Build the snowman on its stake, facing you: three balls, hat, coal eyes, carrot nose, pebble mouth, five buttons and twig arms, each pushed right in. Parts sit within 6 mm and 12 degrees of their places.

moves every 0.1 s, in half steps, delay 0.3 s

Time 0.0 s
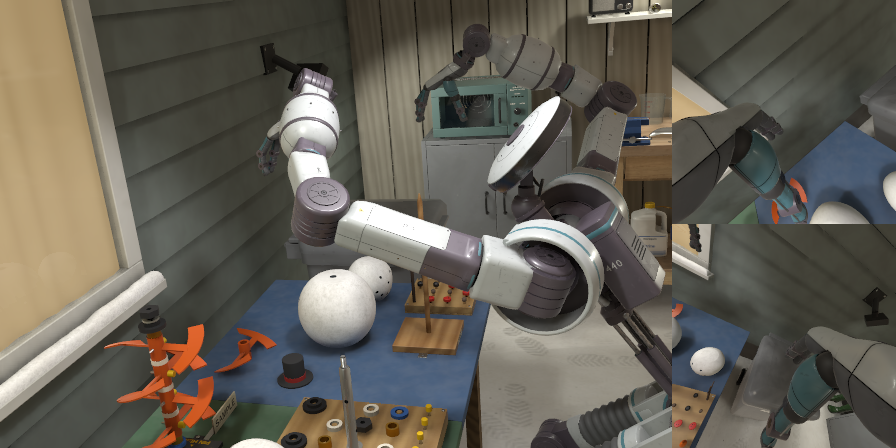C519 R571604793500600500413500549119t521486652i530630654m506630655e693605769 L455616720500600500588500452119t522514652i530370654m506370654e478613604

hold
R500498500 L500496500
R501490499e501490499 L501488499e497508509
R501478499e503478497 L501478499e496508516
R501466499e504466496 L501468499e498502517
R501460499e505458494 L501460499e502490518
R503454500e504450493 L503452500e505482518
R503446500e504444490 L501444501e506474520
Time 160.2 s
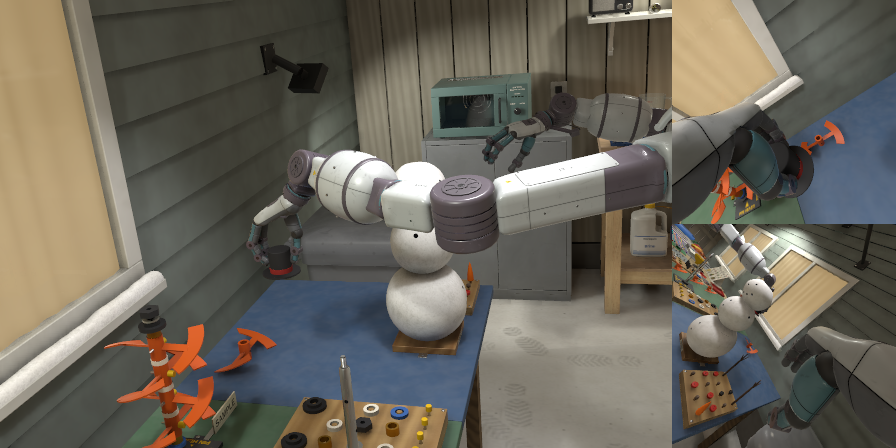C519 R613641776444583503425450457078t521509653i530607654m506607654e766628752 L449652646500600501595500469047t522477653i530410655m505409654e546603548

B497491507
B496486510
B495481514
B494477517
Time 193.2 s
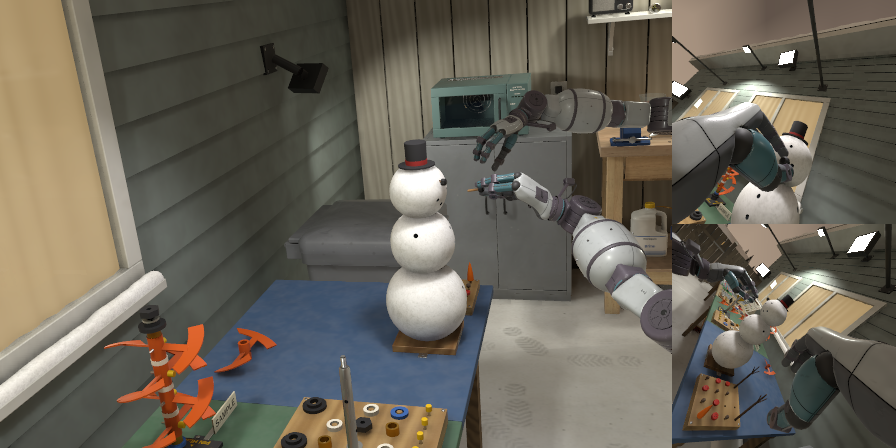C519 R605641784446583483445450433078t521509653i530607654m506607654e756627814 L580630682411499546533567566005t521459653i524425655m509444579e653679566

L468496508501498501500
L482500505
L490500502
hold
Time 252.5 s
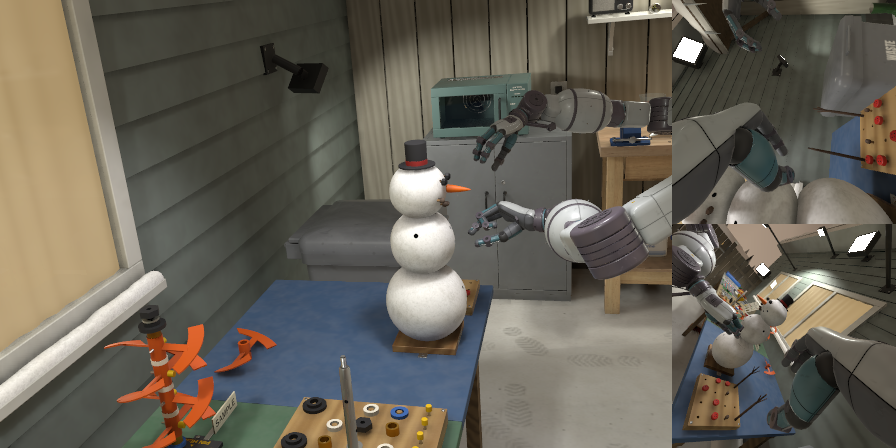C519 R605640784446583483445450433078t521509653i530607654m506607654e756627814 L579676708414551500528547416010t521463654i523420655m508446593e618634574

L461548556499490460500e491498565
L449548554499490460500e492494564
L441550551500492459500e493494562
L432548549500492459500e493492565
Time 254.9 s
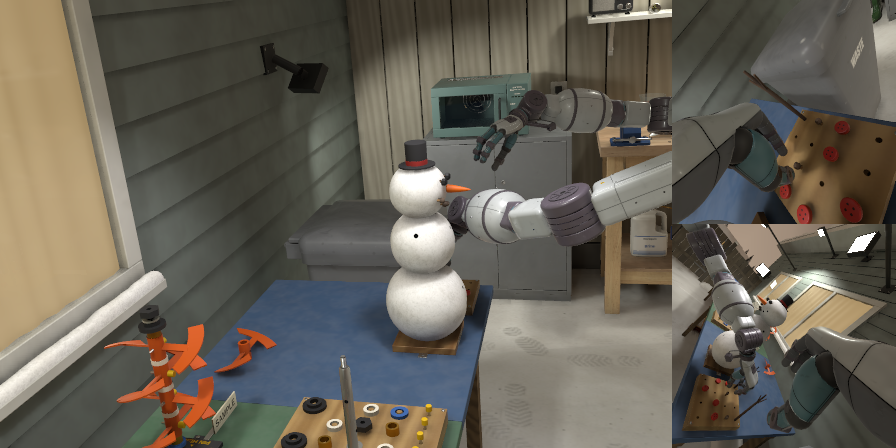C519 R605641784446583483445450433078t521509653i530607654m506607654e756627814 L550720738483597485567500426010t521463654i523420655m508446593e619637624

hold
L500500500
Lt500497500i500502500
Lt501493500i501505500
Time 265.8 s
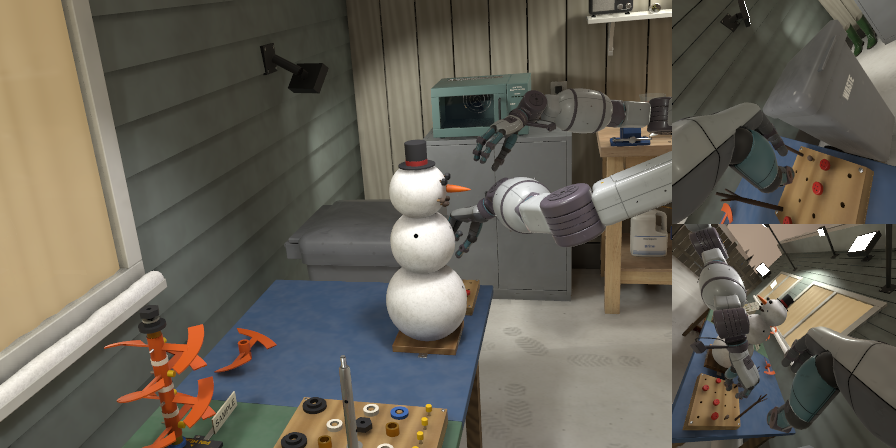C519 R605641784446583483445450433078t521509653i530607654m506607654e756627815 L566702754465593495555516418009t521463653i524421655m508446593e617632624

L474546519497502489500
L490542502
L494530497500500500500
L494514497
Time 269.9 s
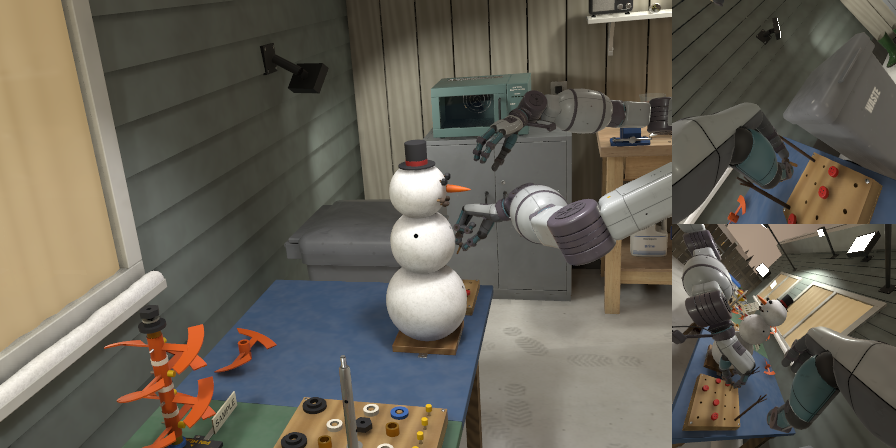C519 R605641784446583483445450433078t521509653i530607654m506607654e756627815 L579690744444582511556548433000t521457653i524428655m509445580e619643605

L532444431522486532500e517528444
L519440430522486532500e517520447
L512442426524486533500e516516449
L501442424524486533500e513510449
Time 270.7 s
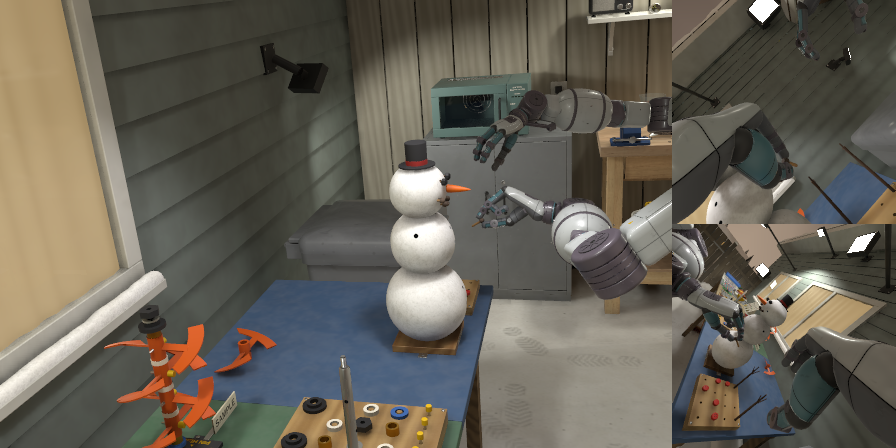C519 R605641784446583483445450433078t521509653i530607654m506607654e756627814 L587664716413545520536586464000t521457653i524428655m509445579e625651581

L484442421522486532500e509496459
L484442421524486533500e507496460
L479440423524486533500e506492464
L471440426525484532500e505490472
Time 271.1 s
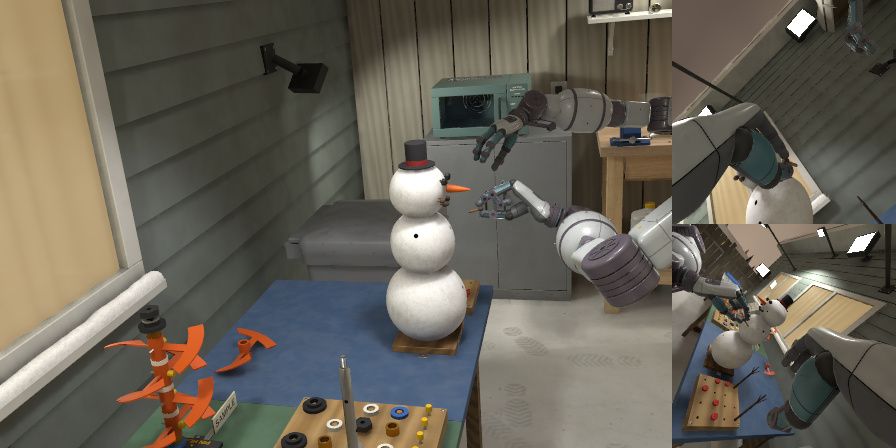C519 R605641784446583483445450433078t521509653i530607654m506607654e756627814 L584650700404522517519596481000t521457653i524428655m509445579e626650572

L463444435522486529500e501488482
L455464463513490521500e496490496
L452486493506494511500e492494509
L459498508
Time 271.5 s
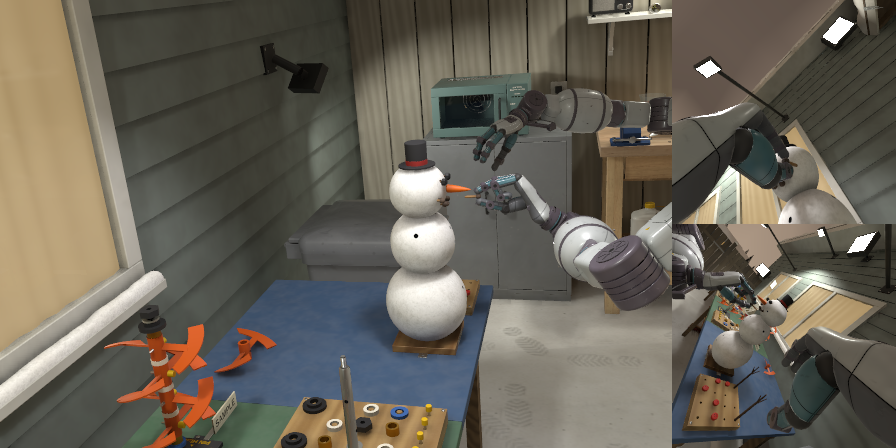C519 R605640784446583483445450433078t521509653i530607654m506607654e756627814 L578637685401499510499600499000t521457653i524428655m509445579e627647565

L473500508
L486500503
hold
hold
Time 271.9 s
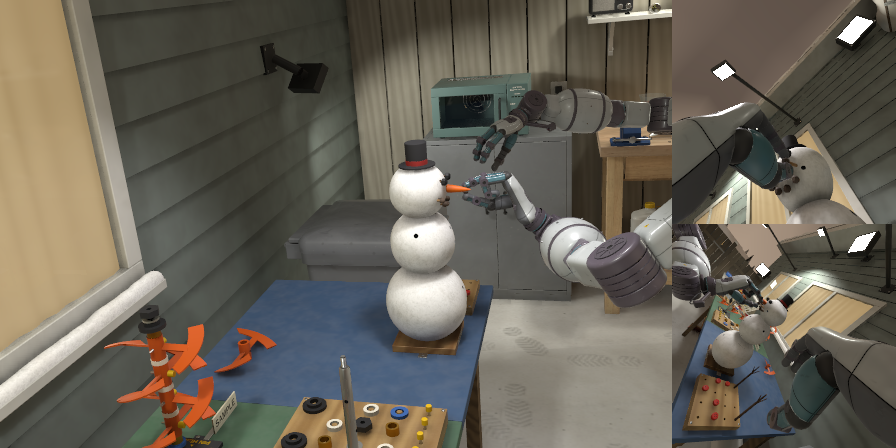C519 R605641784446583483445450433078t521509653i530607654m506607654e756627815 L570635685400494508494600502000t521457653i524428655m509445579e626647567

hold
hold
hold
L486500503500500503500
L473500508502500504500
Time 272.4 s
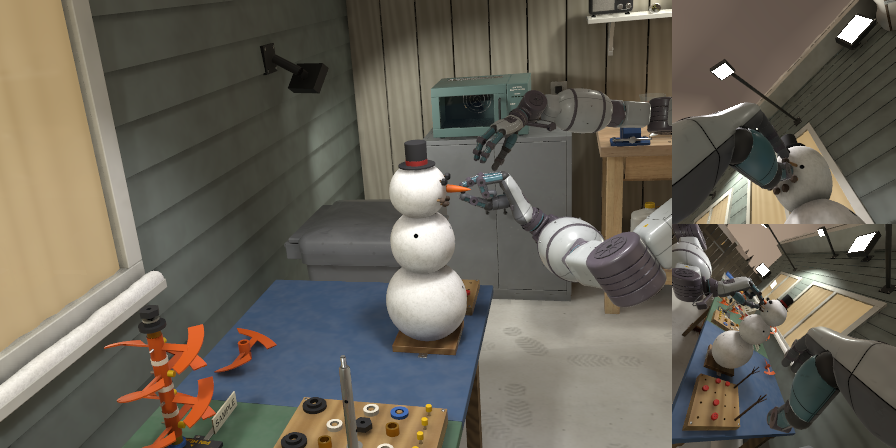C519 R605641784446583483445450433078t521509653i530607654m506607654e756627815 L570635685400494508494600502000t521457653i524428655m509445579e626646567

L468500511
L472500512e492494514
L475498509e492490512
L478498506
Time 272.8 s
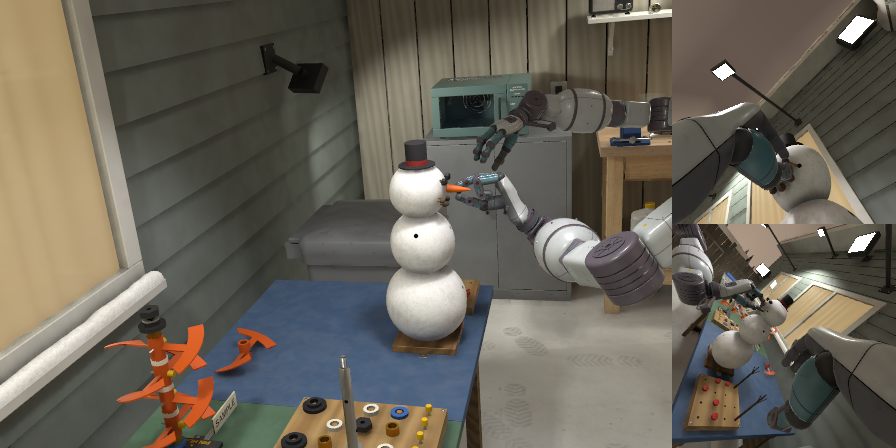C519 R605641784446583483445450433078t521509653i530607654m506607654e756627815 L566635686401492508492600502000t521457653i524428655m509445579e625647569

L484500502
L493500502500500500500t501494498i501506498m500499499
L497502500t500498499i500502499m500500499
Lt500501500i500499500m500501500
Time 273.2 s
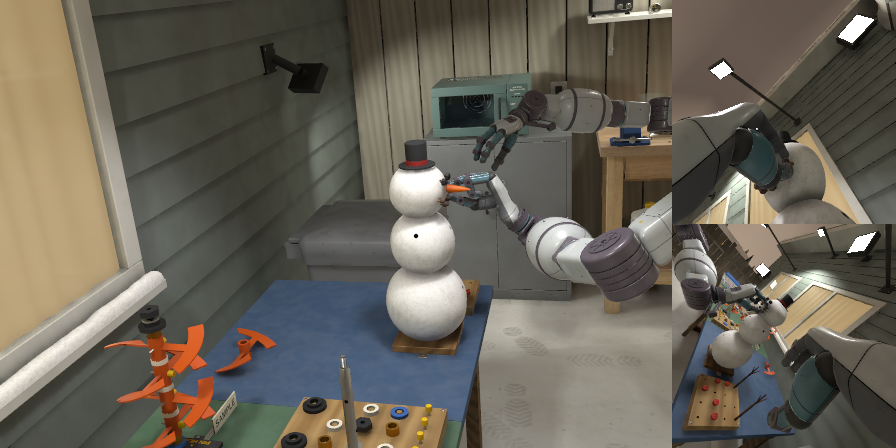C519 R605641784446583483445450433078t521509653i530607654m506607654e756627814 L561634687401492508492600502000t521457653i524428655m509445579e624645571

Lm500501501
Lt500501500
Lt500502500i500499500
Lt500504500i499498500
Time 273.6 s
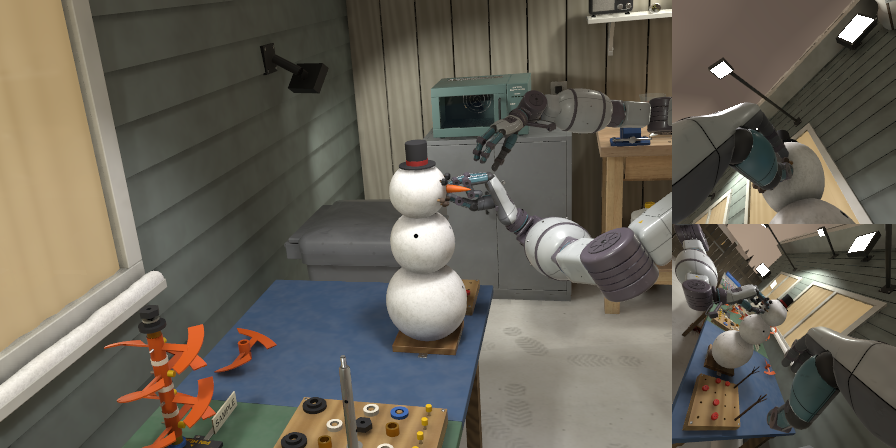C519 R605641784446583483445450433078t521509653i530607654m506607654e756627814 L561634687401492508492600502002t521458653i524426655m509445579e624645571

Li499496499
hold
Lm500500501
Li500499500m500502504
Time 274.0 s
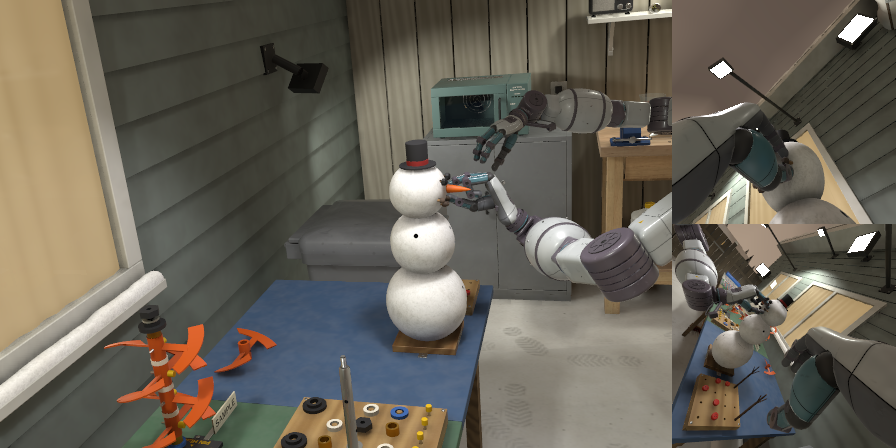C519 R605641784446583483445450433078t521509653i530607654m506607654e756627814 L561635687401492508492600502006t521461653i524424655m509445580e624645571

Lm500501508
L500502500t500501501m500499506
Lm500500504
L503502500m500500503
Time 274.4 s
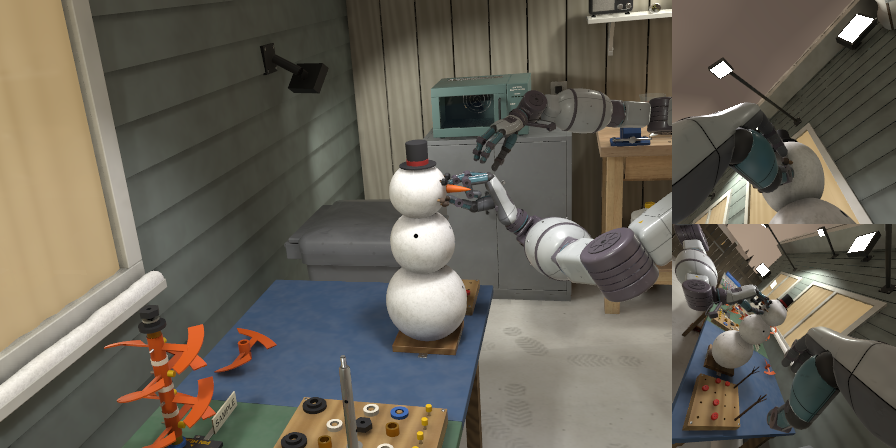C519 R605641784446583483445450433078t521509653i530607654m506607654e756627814 L561635687401492508492600502007t521462653i523421654m509447584e624645571

L518500495m500500503
L535502489m500500503
L529514489m500500503
L513524493m500500503e504508498
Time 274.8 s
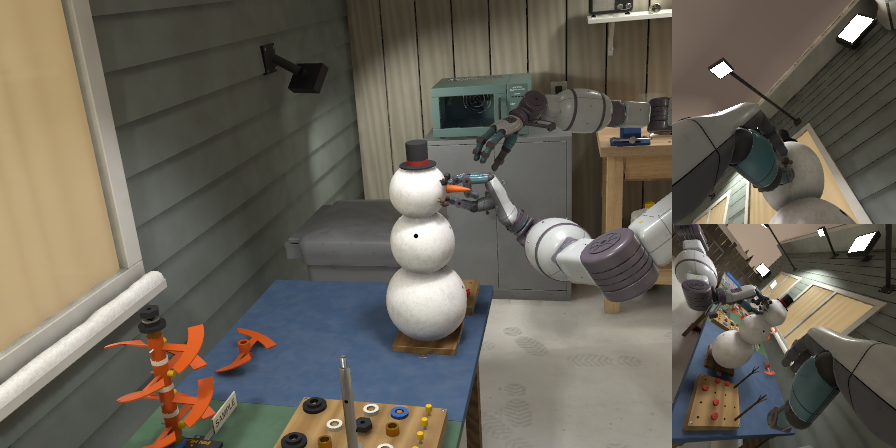C519 R605641784446583483445450433078t521509653i530607654m506607654e756627814 L562635687401492508492600502008t521463654i524421654m509446589e625646570

L500530497e502506504
L497526500
L490514502
L486502503
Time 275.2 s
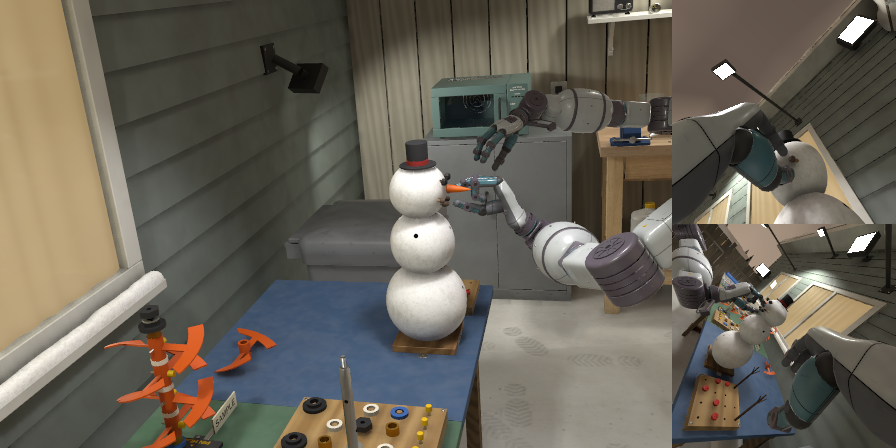C519 R605641783446583483445450433078t521509653i530607654m506607654e756627814 L566639685401492508492600502009t521463654i524421654m509446592e626648569

L489498503
hold
hold
hold
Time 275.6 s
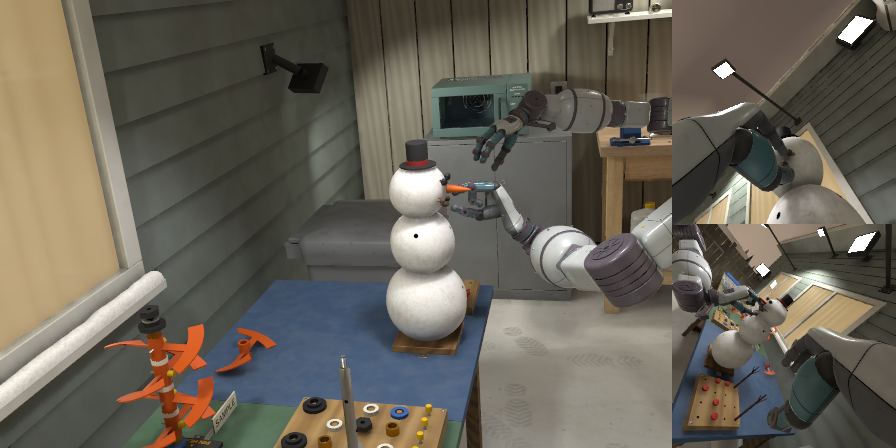C519 R605640784446583483445450433078t521509653i530607654m506607654e756627815 L564640686401492508492600502009t521463654i524421654m509446592e626648570

hold
L528506496496502496500t500504500i499496501
L552514497491504492500t501506500i499494501e509500476
L553528508484510482500e508498474
L533534526478512477500i500497500e501492482
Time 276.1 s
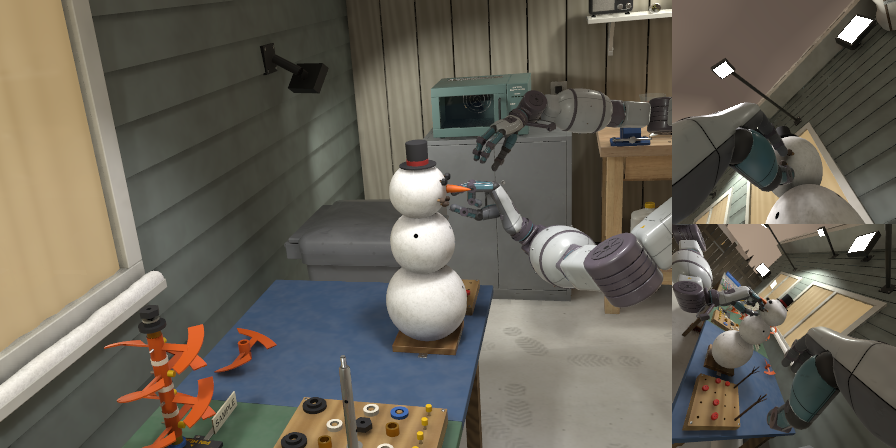C519 R605641784446583483445450433078t521509653i530607654m506607654e756627815 L564641686401492508492600502009t521463654i524421654m509446592e626648569

L519546535475514471500e498490484
L515548539475516471500e497488489
L514546538475516471500e495484490
L517548538474516472500e494484492
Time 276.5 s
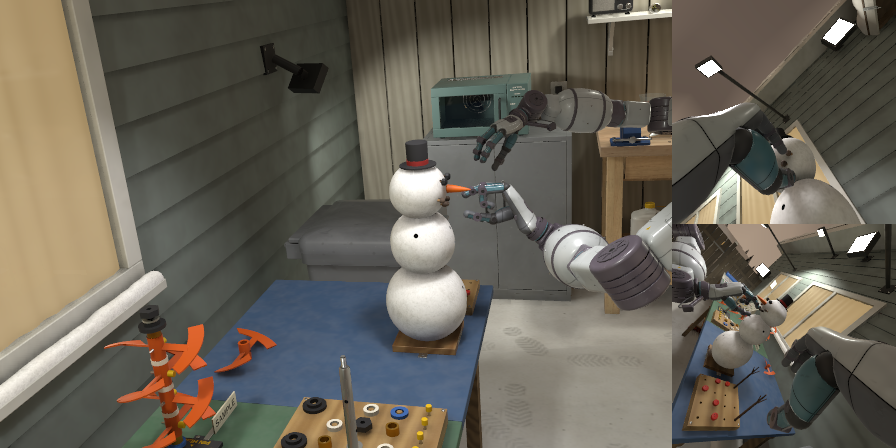C519 R605641783446583483445450433078t521509653i530607654m506607654e756627814 L573647689401506514505599490017t522468654i523416655m509446593e627647565

L517546538475516471500e491482495
L515546539474516470500e490480499
L514546538474516470500e487476502
L512548539474518470500e485474508
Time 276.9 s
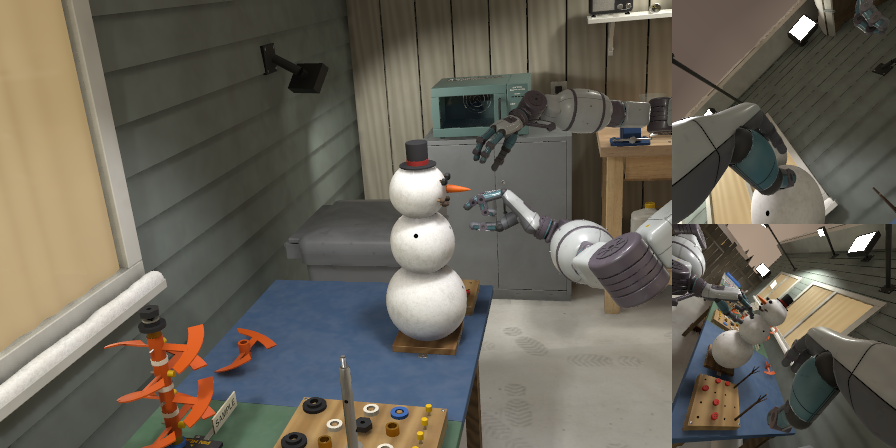C519 R605641784446583483445450433078t521509653i530607654m506607654e756627814 L576658697406528521522593471017t522468654i523415655m509446593e626645564

L511548538475518471500e482474510
L508548538475516471500e479472516
L504546537474516470500e478466520
L500548538474516470500e478462526
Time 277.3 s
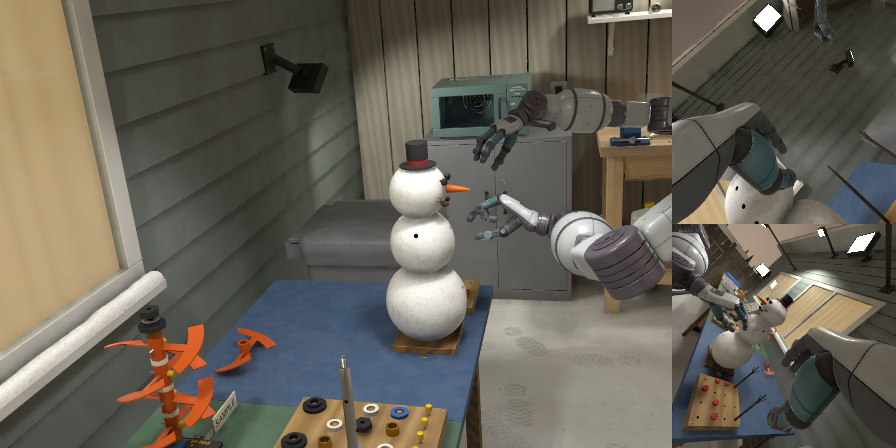C519 R605641784446583483445450433078t521509653i530607654m506607654e756627814 L579669705417550523535580452017t522468654i523415655m509446593e623640566

L498548537474516470500e477460530
L497550538474516470500e474458536
L493552537474516470500e473456540
L487550537475516471500e473452546
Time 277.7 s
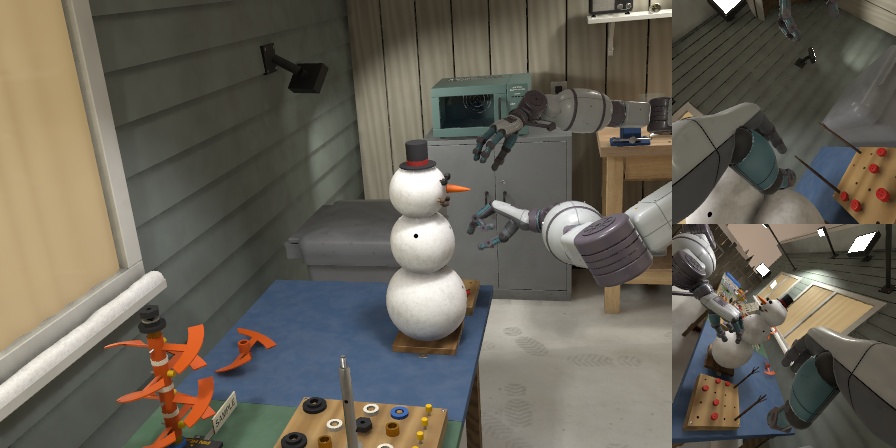C519 R605640784446583483445450433078t521509653i530607654m506607654e756627814 L581679712431569520543562435017t522468654i523415655m509446593e619634571

L485552536474516470500e473448555
L483552536474514470500e473446560
L483552536475514468500e477442569
L480554536475516468500
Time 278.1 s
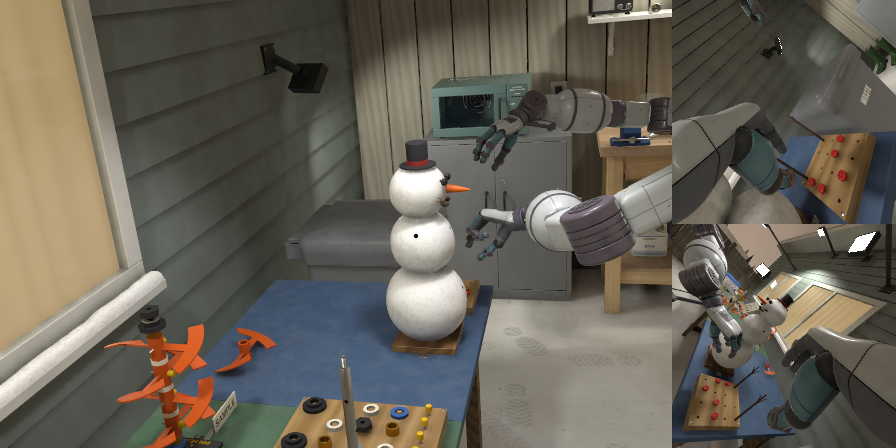C519 R605641784446583483445450433078t521509653i530607654m506607654e756627815 L580691720448584513546540420017t522468654i523415655m509446593e613625581

L476556535475516471500
L477562533477514472500
L485560524484510479500
L490548513491504489500e501500545
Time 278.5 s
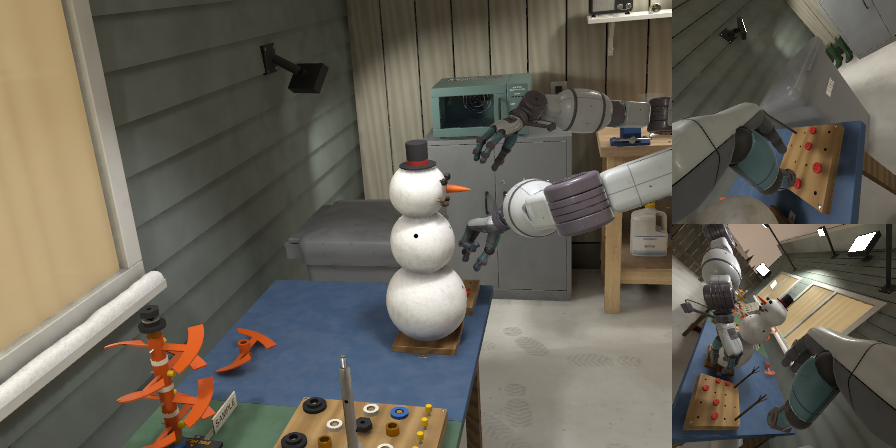C519 R605640784446583483445450433078t521509653i530607654m506607654e756627814 L576702726467594501542515411017t522468654i523415655m509446593e609614596

L497538503497502494500e501510523
L500524500e502510513
L500514500
L499506501500500500500
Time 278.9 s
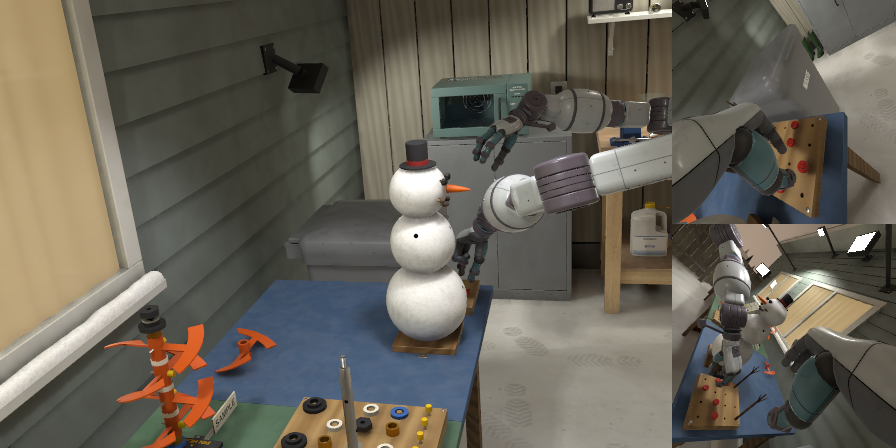C519 R605641784446583483445450433078t521509653i530607654m506607654e756627814 L574714730478597492538501407017t522468654i523415655m509446593e609612607

hold
hold
hold
hold
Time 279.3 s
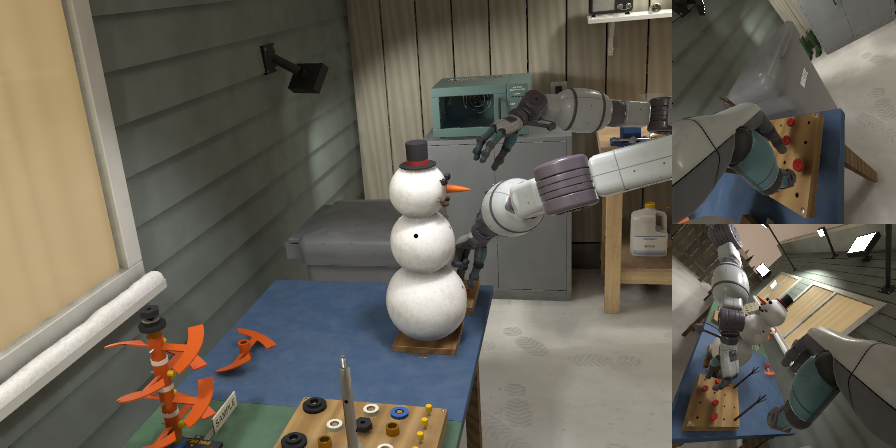C519 R605641783446583483445450433078t521509653i530607654m506607654e756627814 L574716730479598492537500407017t522468654i523415655m509446593e610613608

hold
L500520500
L501538501
L501548501
L499536501
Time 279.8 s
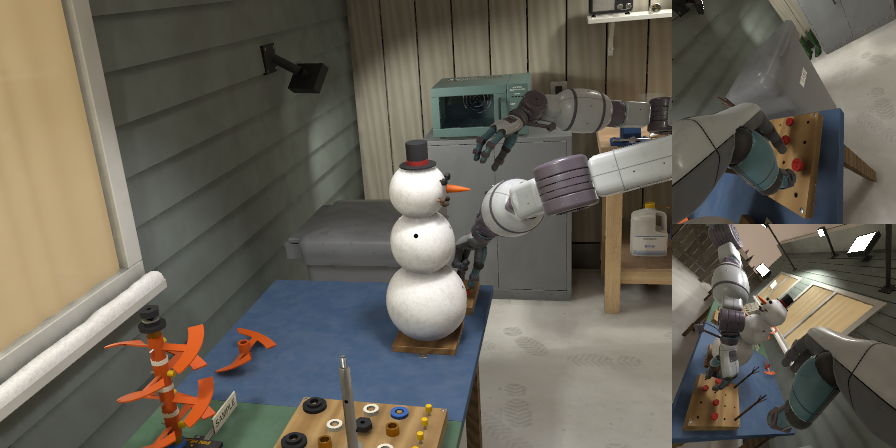C519 R605641784446583483445450433078t521509653i530607654m506607654e756627814 L574717730479597492537500407017t522468654i523415655m509446593e610614608

L500520500
hold
L500500500
Lt500496500i500503500
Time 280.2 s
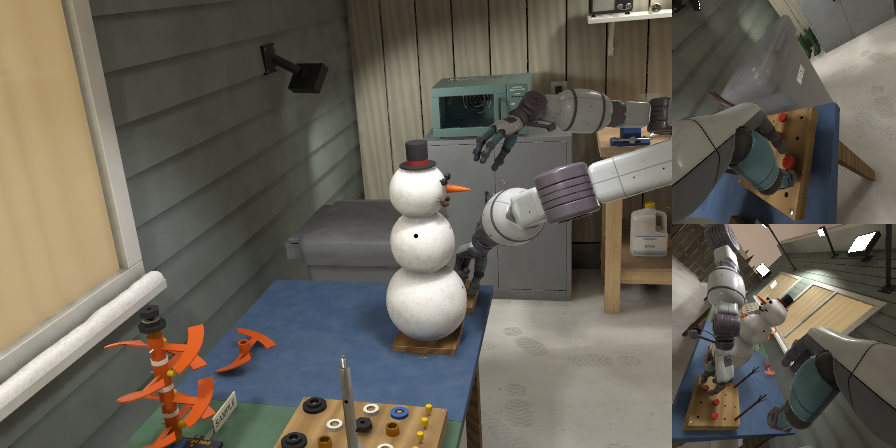C519 R605641784446583483445450433078t521509653i530607654m506607654e756627814 L574725731479598492538500407017t522468654i523415655m509446593e611620610

Lt499493500i500506500
Li500506500
Lt500494500i501507500
Lt500495500i501507500
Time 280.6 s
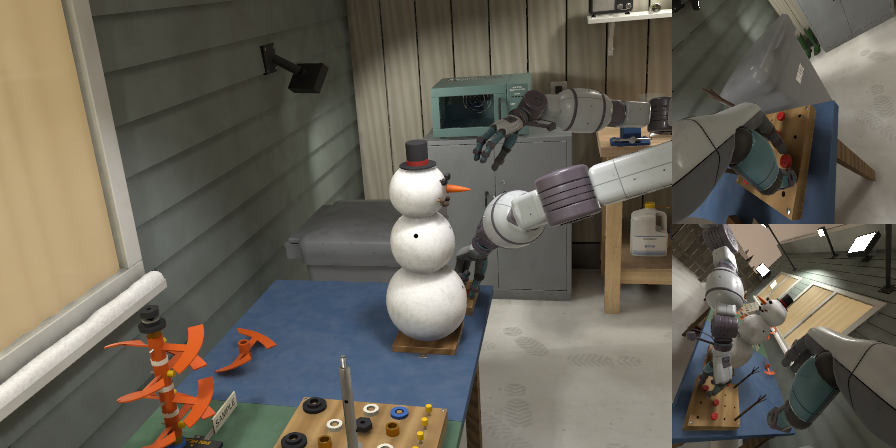C519 R605641784446583483445450433078t521509653i530607654m506607654e756627814 L574725730479597492538500407015t522467654i523417655m509446593e611620610

Lt501497499i501504499
Lt501494498i501506498m500500498
Lt501490497i501509497m500501496
L500494500t501490497i501509497
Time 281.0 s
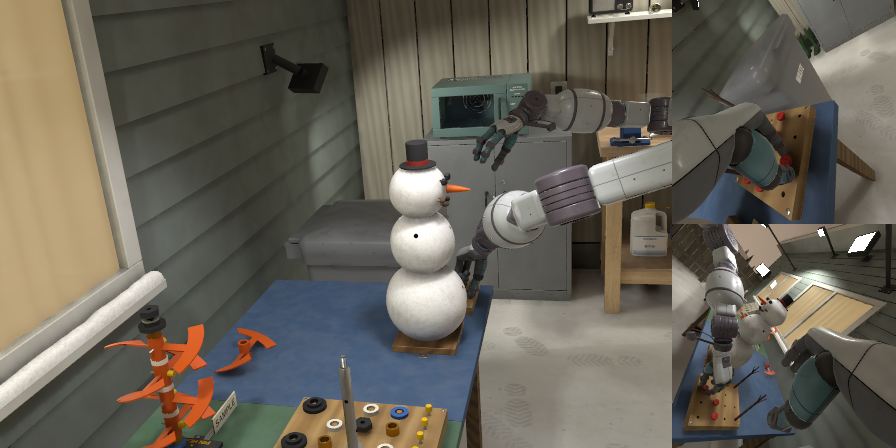C519 R605641784446583483445450433078t521509653i530607654m506607654e756627814 L574725731479597492537500407008t521462654i523422656m509446593e611620610

L500468500499500501500t501489497i501510497m500500496e491474497
L501438499499500504500m500500496e488456489
L506424497499504516500m500500496e489456479
L512426490498510528500m500500496
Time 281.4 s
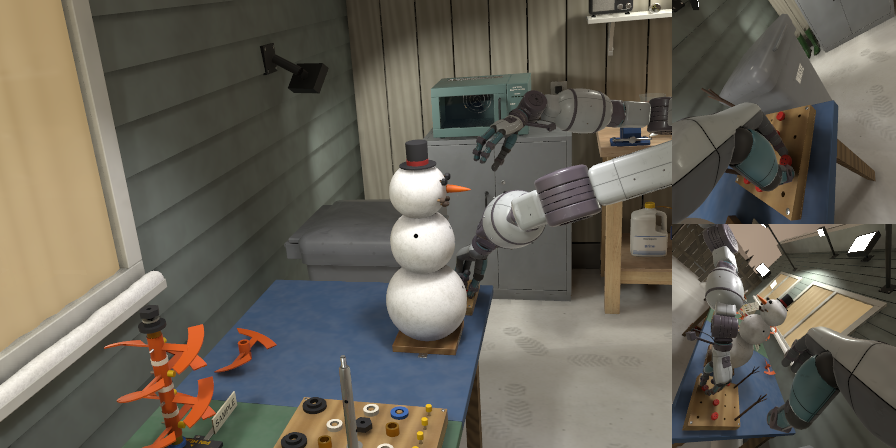C519 R605641784446583483445450433078t521509653i530607654m506607654e756627814 L574725731479597492537500407006t521461653i523423655m509447589e611618609

L521438478497512535500
L525440471498512537500m500500496
L526444464498512537500
L527446460497512538500e500486448
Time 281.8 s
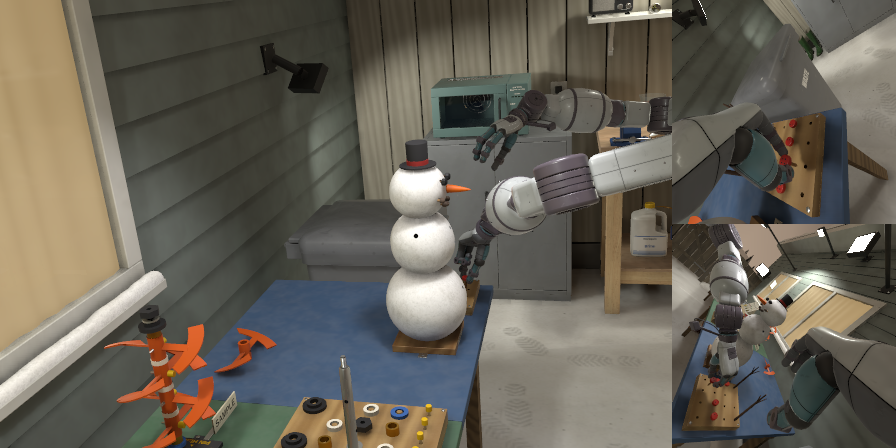C519 R605641784446583483445450433078t521509653i530607654m506607654e756627814 L575710729466594492533504406006t521461653i523423655m509446584e609612603

L526448455497512538500m500499498e500486448
L524450454497514538500e501488446
L520456450498514537500e503494445
L517454450498512537500m500498499e505492445
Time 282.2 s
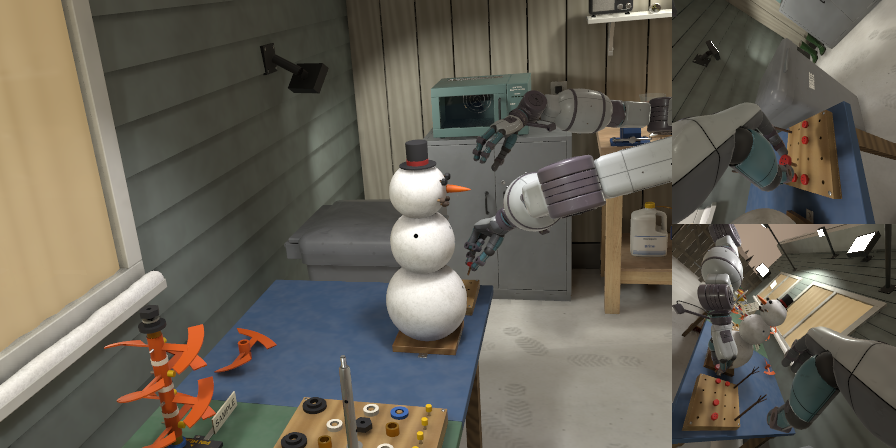C519 R605641784446583483445450433078t521509653i530607654m506607654e756627814 L579698722442581495523511403006t521461653i523423655m509446581e609609592

L513456446497512538500e508494445
L511458445497512538500e510494443
L508462442497512538500e511496439
L505462442497512538500e514496436
